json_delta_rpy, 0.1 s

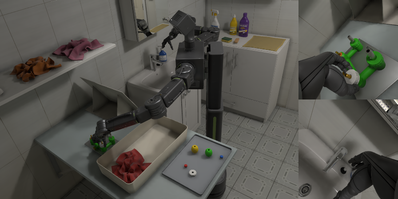R 274 -536 207, 0 0 -100, 90 -43 0, 81, tips 13 -10 103, 18 89 104, 3 90 105, -11 90 102, -24 88 86. L 541 506 61, -2 2 -100, -84 54 2, 34, tips 14 -15 105, 21 -62 105, 5 -62 106, -8 -35 47, -18 -35 42. Base. Camera -35 1464 1038, 22 -80 -55, -98 -18 -11

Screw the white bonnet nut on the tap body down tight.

{"left": {"position": {"x": -0.2, "y": -0.4, "z": -0.1}, "rotation": {"roll": 0.0, "pitch": 0.2, "yaw": 9.1}, "grip": 0.48, "thumb": {"thumb_x": -0.3, "thumb_y": 2.4, "thumb_z": 0.0}, "index": {"index_x": 0.0, "index_y": -1.3, "index_z": 0.0}, "middle": {"middle_x": 0.0, "middle_y": -2.2, "middle_z": 0.2}, "ring": {"ring_x": 0.1, "ring_y": 0.0, "ring_z": 0.9}, "little": {"little_x": -0.2, "little_y": 1.0, "little_z": 1.0}}, "base": {"forward": 0.1, "left": 0.0, "turn_left": 0.0}}
